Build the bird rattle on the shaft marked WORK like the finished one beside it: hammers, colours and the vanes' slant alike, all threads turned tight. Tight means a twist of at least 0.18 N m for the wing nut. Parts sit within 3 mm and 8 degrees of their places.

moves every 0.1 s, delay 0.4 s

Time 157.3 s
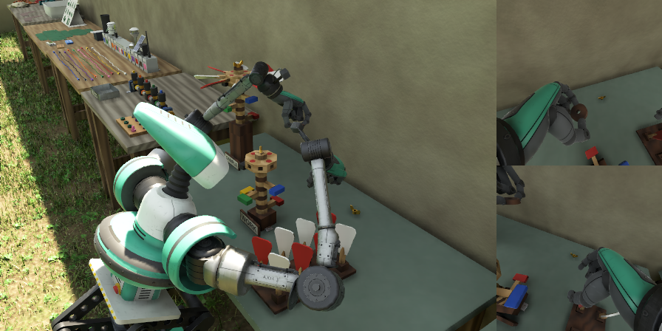C529 R546663517478591536585500553032t515514624i514579625m507543575r490540566l479539560e534676422 L534643568517590459416492446018t517476607i517432608m506455563r490458556l478458551e448655602

L467513472504508501500
L478509481503505501500
L490505491
hold
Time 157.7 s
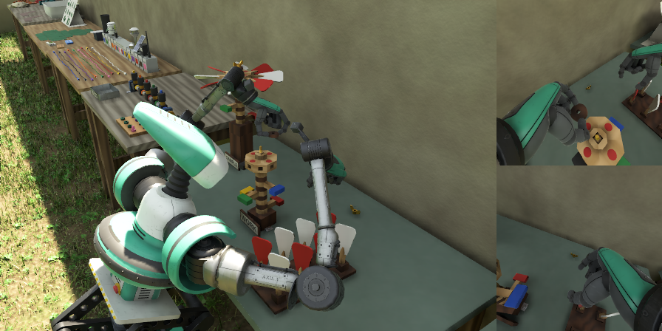C529 R546663517478591536585500553032t515514624i514579625m507543575r490540566l479539560e534676421 L513646554510594467404500471018t517476607i517432608m506455563r490458556l478458551e440657608

L500501500
hold
hold
L501501501
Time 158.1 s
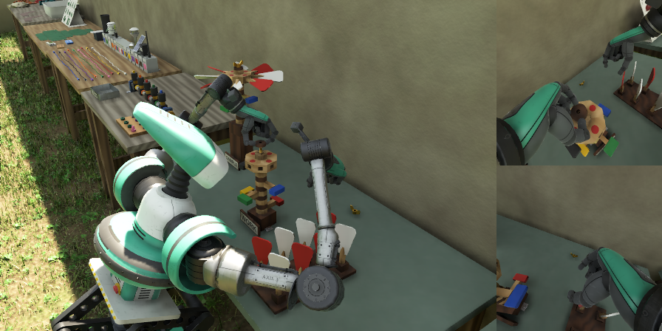C529 R546663517478591536585500553032t515514624i514579625m507543575r490540566l479539560e534676421 L505649548508595470403501477018t517476607i517432608m506455563r490458556l478458551e438658609

L501503502
L500505502
L499505501
L499504499
L500504499
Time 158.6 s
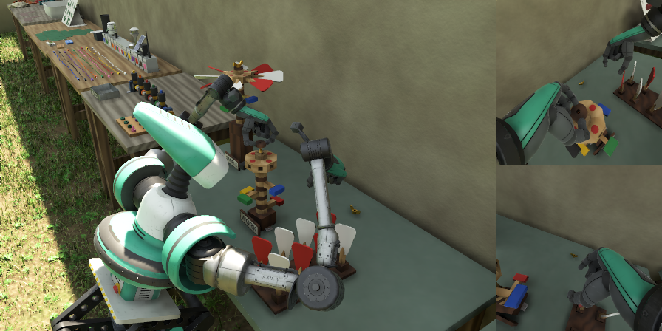C529 R546663517478591536585500553032t515514624i514579625m507543575r490540566l479539560e534676421 L505649548507595470403500477018t517476607i517432608m506455563r490458556l478458551e438658610

L500505500e496501502
L500505500t498495498r500499500
L499504500
L500505500
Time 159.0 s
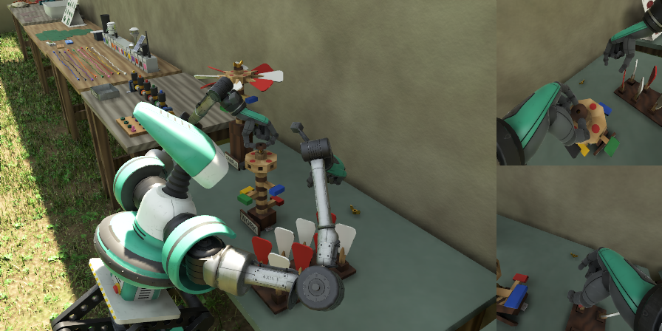C529 R546663517478591536585500553032t515514624i514579625m507543575r490540566l479539560e534676421 L505652549507595470403500476018t517476607i517432608m506455563r490458556l478458551e437660610

L500505500
L500505500
L499504500
L499504499
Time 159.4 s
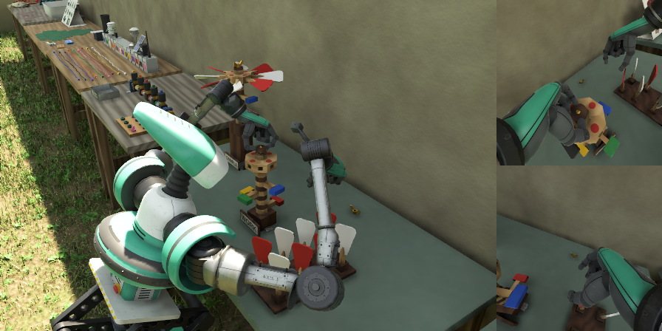C529 R546663517478591536585500553032t515514624i514579625m507543575r490540566l479539560e534676421 L505654549507595470403500476018t517476607i517432608m506455563r490457556l478458551e436661611

L500499500
L500498500
hold
hold
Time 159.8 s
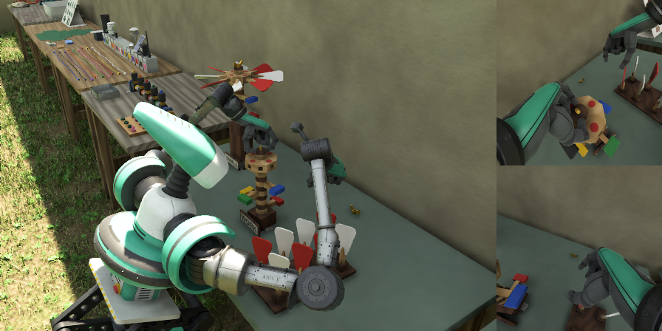C529 R546663517478591536585500553032t515514624i514579625m507543575r490540566l479539560e534676421 L505656549507595470403500476017t516476607i517432608m506455563r490457556l478458551e436662612

hold
hold
L500499500t500497499i501507498
L500498500t500499499i500503499
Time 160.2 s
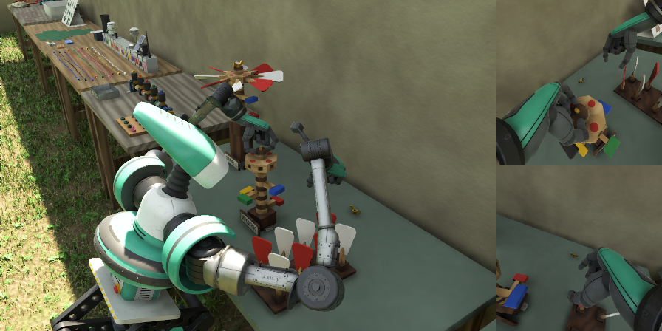C529 R546663517478591536585500553032t515514624i514579625m507543575r490540566l479539560e534676421 L505656549507595470403500476017t516476607i517432608m506455563r490457556l478458551e436662611

Lt500501500i500499500
L499496500
L499485502t500502500i500498500
L498474506t500503500i500498500
L492470515498499498500t499505500i499496499
L484475525497498495500t499503500i499496500m500501502r500501502l500500501
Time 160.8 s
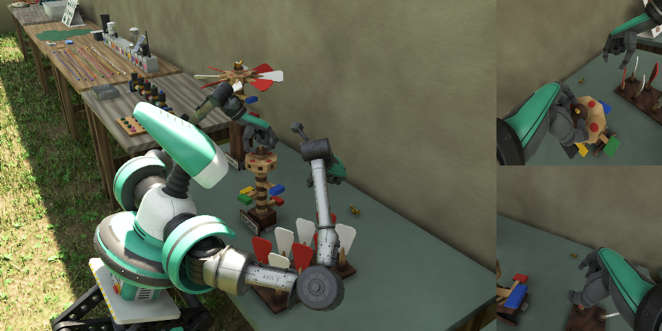C529 R546663517478591536585500553032t515514624i514579625m507543575r490540566l479539560e534676421 L505655549507595470403500476018t516477607i517431608m506455563r490457556l478458551e436662611

L475492537495494494500t500501500m500501506r500502503l501502503
L469509545494489495500m500502507r501504505l501502506
L468522546494485498500i500499500m500501507r500501506l500501503e441526515
L470526541495484501500t501500500m500500505r500500504l500500502e443521508
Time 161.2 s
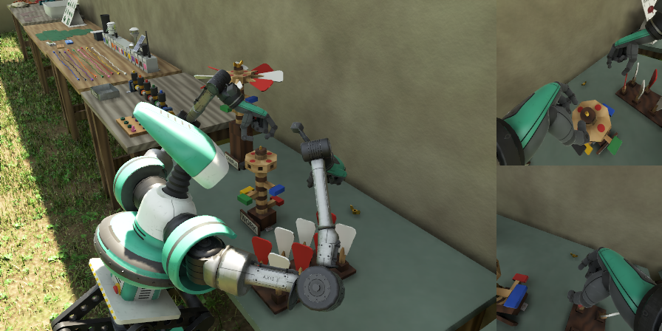C529 R546663517478591536585500553032t515514624i514579625m507543575r490540566l479539560e534676421 L503645553509594469403502475024t515481607i517428608m506455563r490457556l478458551e436658610

L476522532496486503500m500499504r500499503l500500502e455513502
L484516523498489503500r500500502e471507499
L492508512499494502500r500500502e488504499
Lr500500502l501500502e497502500
